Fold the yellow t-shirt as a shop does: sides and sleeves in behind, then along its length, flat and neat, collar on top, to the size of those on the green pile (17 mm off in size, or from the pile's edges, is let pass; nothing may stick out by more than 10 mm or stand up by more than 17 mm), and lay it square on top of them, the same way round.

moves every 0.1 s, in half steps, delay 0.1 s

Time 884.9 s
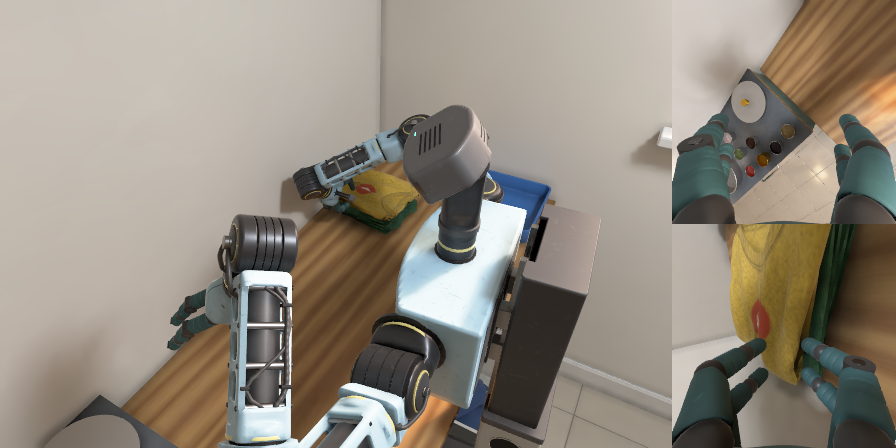C540 R495728559540564565466577446036t519474631i519526631m481527631r481474631e544666529 L454649366461591516592537517112t519566631i519434631m481434631r481567631e479649300

R494498479e487496496
R495498481e491496496
R499498486e492494497
R499498492 L502500500
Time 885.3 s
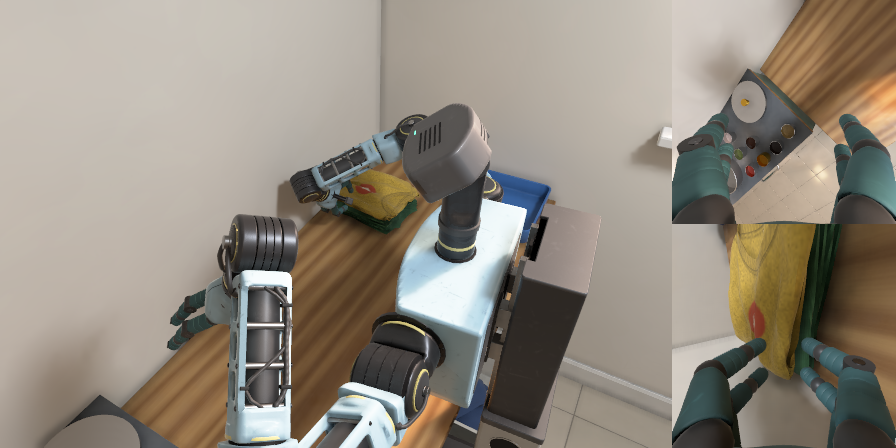C540 R493728556540564565466577446036t519474631i519526631m481526631r481474631e542665528 L454649366461591516592537517112t519566631i519434631m481434631r481567631e479649300

hold
hold
hold
R502494498
R500486498
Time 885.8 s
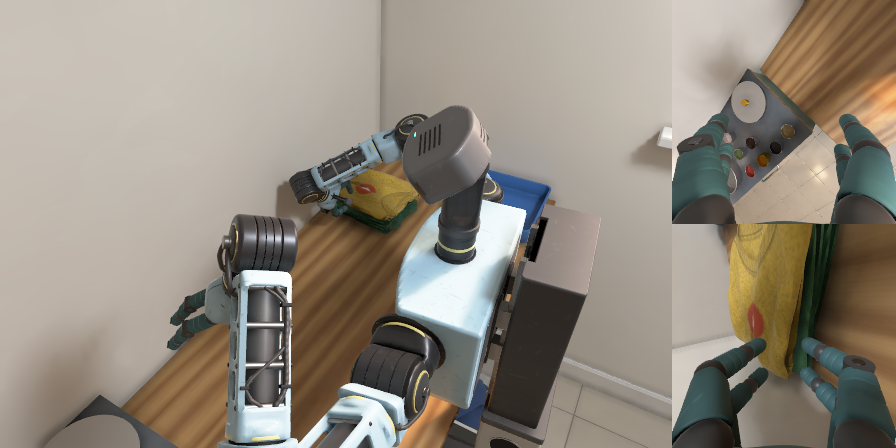C540 R493728555541564565466577446036t519474631i519526631m481526631r481474631e542665528 L453649366461591516592536517112t519566631i519434631m481434631r481567631e479649301

R501480496
R501478496t500494500i500506500m500506500r500494500
R501476496t500482500i500518500m500518500r500482500
R501476496t500471500i500529500m500529500r500471500
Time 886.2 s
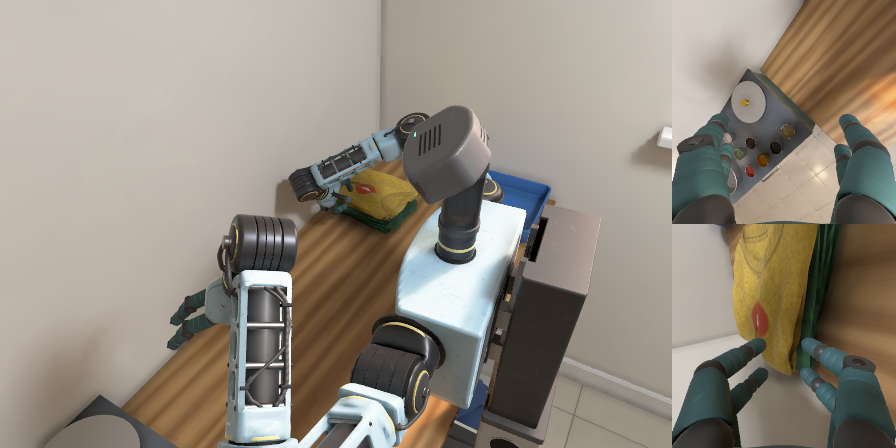C540 R493726554540564565466577446037t519473631i519526631m481527631r481473631e542664528 L453649366461591516592536517112t519566631i519434631m481434631r481567631e479649301

R503474496t500467500i500537499m500537499r500464500
R503472496t500472497i500531497m500531497r500469497
R503472496t500483497
R505472497t500492497m500509497
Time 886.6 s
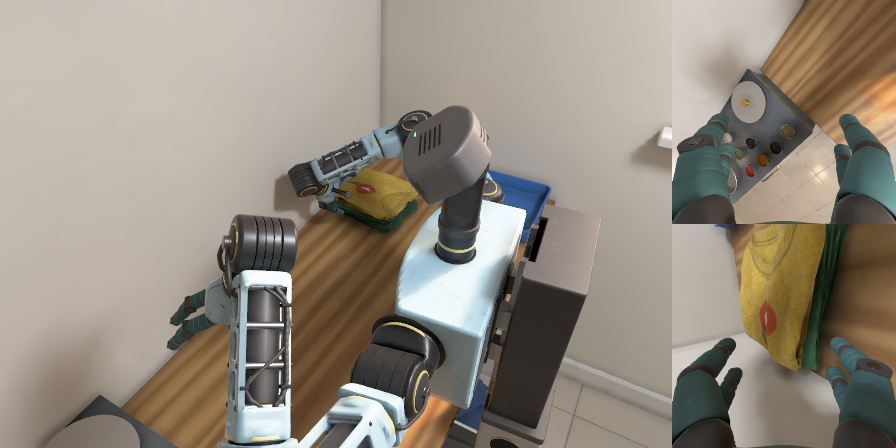C540 R493721554540564565466577446108t519438631i519561632m481562632r481439632e543662528 L453649366461591516592536517112t519566631i519434631m481434631r481567631e479649301

R505474497
R505474497498500502500
R506474499491500506500
R510474500482500511500
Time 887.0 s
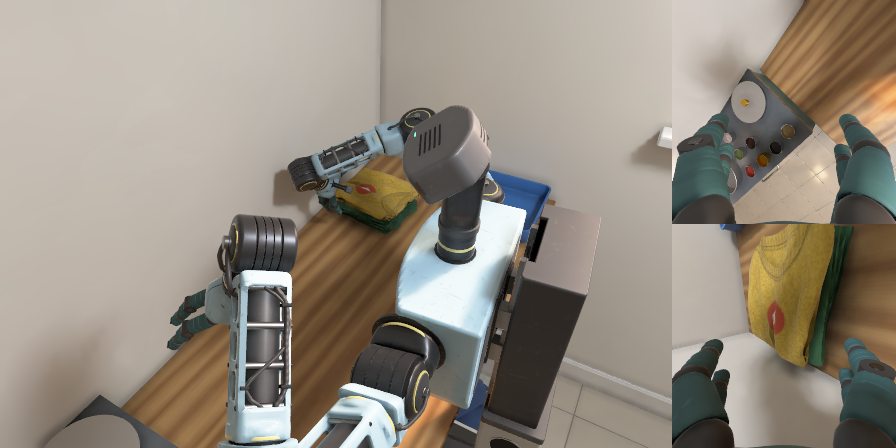C540 R493717553540565565466576445112t519430628i519570629m481570629r481430629e544661529 L453649366461591516592536517112t519566631i519434631m481434631r481567631e479649301

R518474503477500516500
R522474504472500519500
R530476505472500519500
R533476508472500521500
